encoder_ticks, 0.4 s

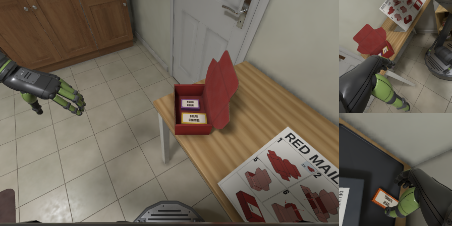R joints 92 136 -113 76 77 -40 20, -29 -782 893, -12 7 -99, 31 -95 -10, 66, tips 15 6 125, 21 88 126, 4 87 126, -13 88 122, -28 90 109. L joints 54 75 -45 102 118 -86 -65, 378 321 1035, -1 -2 -100, 1 100 -2, 96, tips 16 13 123, 21 -106 124, 4 -106 126, -13 -107 122, -27 -101 104. Torso joints 460. Base. Head 0 54. Camera 92 -1 1419, 59 0 -81, 0 -100 0
3093,3590,765,2917,2928,1592,2279,66,15,6,125,21,88,126,4,87,126,-13,88,122,-28,90,109,2657,2905,1538,3212,3395,1069,1307,96,16,13,123,21,-106,124,4,-106,126,-13,-107,122,-27,-101,104,460,0,0,2048,2048,2664

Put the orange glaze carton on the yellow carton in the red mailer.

3121,3596,731,2880,2929,1623,2261,66,15,6,125,21,87,126,4,87,126,-13,88,122,-28,90,109,2658,2905,1538,3212,3395,1069,1307,96,15,12,124,21,-105,124,4,-107,126,-13,-107,121,-28,-105,102,460,0,0,2048,2048,2663
